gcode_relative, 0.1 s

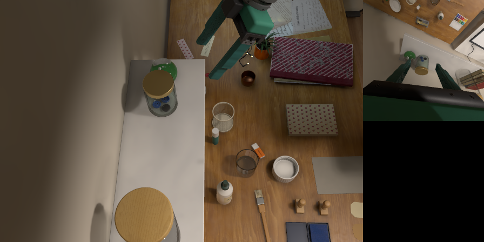R 798 6 147, 50 15 -85, -29 96 -1, 85. Camera 793 525 827, 8 -47 -88, -100 -4 -7

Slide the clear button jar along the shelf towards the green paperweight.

G4 P0
